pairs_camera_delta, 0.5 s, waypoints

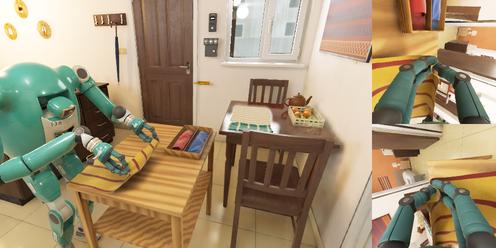R -242 182 815, 80 59 -6, -49 71 50, 0, tips 0 -5 147, 12 5 147, -12 4 148. L -159 77 1040, 81 58 -7, 48 -72 -50, 0, tips 0 6 146, 12 -3 146, -12 -3 148. Base. Camera 1356, -1 -92 -39

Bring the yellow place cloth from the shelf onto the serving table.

R: position x=-99 y=+57 z=+49 rotation rx=-0.5 ry=+0.0 rz=+0.0 thumb thumb_x=+0 thumb_y=+14 thumb_z=-7 index index_x=+0 index_y=-9 index_z=-4 middle middle_x=+0 middle_y=-12 middle_z=-6 | L: position x=-109 y=+63 z=+54 rotation rx=+0.5 ry=-0.6 rz=+0.3 thumb thumb_x=+0 thumb_y=-12 thumb_z=-6 index index_x=+0 index_y=+7 index_z=-3 middle middle_x=+0 middle_y=+11 middle_z=-5
